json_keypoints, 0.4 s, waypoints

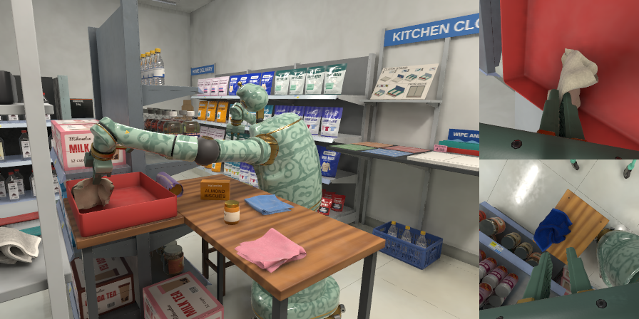R 360 -397 111, 7 -11 -99, -100 -2 -7, 21. L 695 519 108, 47 -35 -81, -52 63 -58, 3. Base. Camera 109 1379 374, 12 -97 -20, -99 -13 2
{"right": {"points": [352.1, -383.0, 229.7, 380.9, -396.2, 112.1, 340.0, -397.0, 109.3]}, "left": {"points": [638.5, 560.8, 205.0, 689.2, 525.9, 101.4, 701.3, 511.1, 114.9]}, "base": [0.0, 0.0, 0.000]}

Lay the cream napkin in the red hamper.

{"right": {"points": [351.9, -382.9, 229.5, 380.8, -396.2, 112.0, 339.8, -396.9, 109.2]}, "left": {"points": [583.1, 627.1, 160.7, 623.7, 597.1, 51.4, 635.1, 583.9, 61.1]}, "base": [0.2, -0.1, 0.000]}
